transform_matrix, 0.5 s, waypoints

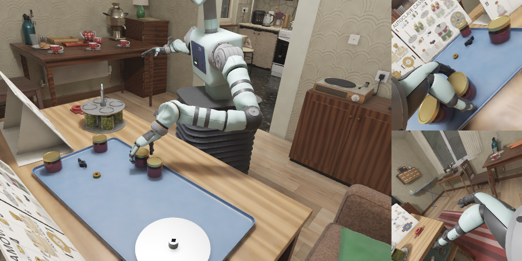R 273 -445 223, 72 63 -29, 63 -77 -11, 81, tips 13 -10 103, 18 89 104, 3 90 105. L 471 412 45, 7 -16 -98, -92 -39 0, 70, tips 13 2 104, 18 -81 106, 4 -80 105. Base. Camera 617 1276 607, -34 -82 -45, -94 34 8
right matrix: 0.295 0.628 0.720 0.273 0.106 -0.770 0.629 -0.445 0.950 -0.109 -0.293 0.223; gripper: 0.081; thumb: 0.013 -0.010 0.103; index: 0.018 0.089 0.104; middle: 0.003 0.090 0.105
left matrix: 0.385 -0.921 0.067 0.471 -0.906 -0.390 -0.163 0.412 0.176 0.002 -0.984 0.045; gripper: 0.070; thumb: 0.013 0.002 0.104; index: 0.018 -0.081 0.106; middle: 0.004 -0.080 0.105
base: 0.000 0.000 0.000

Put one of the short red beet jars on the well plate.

right matrix: 0.294 0.628 0.721 0.274 0.109 -0.771 0.627 -0.445 0.950 -0.105 -0.295 0.223
left matrix: 0.385 -0.921 0.067 0.471 -0.906 -0.391 -0.163 0.413 0.176 0.002 -0.984 0.046; gripper: 0.035; thumb: 0.013 -0.015 0.104; index: 0.018 -0.067 0.106; middle: 0.004 -0.064 0.105
base: 0.000 -0.001 -0.001
